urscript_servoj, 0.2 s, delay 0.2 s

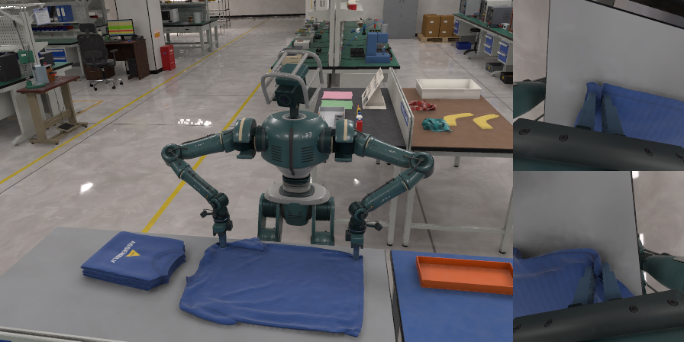R joints 68 72 -112 128 56 -63 -24, 270 -286 814, -1 0 -100, -100 1 1, 14. L joints 76 67 -119 126 58 -61 -21, 287 277 815, -1 1 -100, 100 1 -1, 11. Torso joints 446. Base. Camera 1811 210 1875, -89 -19 -41, -19 98 -4
servoj([1.1851, 1.2524, -1.9506, 2.2312, 0.9761, -1.0980, -0.4142]) # right
rq_move(223) # right
servoj([1.3202, 1.1748, -2.0749, 2.1941, 1.0107, -1.0713, -0.3678]) # left
rq_move(230) # left
set_torso([0.446])
set_base([0.000, 0.000, 0.0000])

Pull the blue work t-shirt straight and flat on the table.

servoj([1.1889, 1.2362, -1.9440, 2.2073, 0.9890, -1.0946, -0.4292]) # right
rq_move(238) # right
servoj([1.3191, 1.1628, -2.0697, 2.1689, 1.0215, -1.0616, -0.3804]) # left
rq_move(241) # left
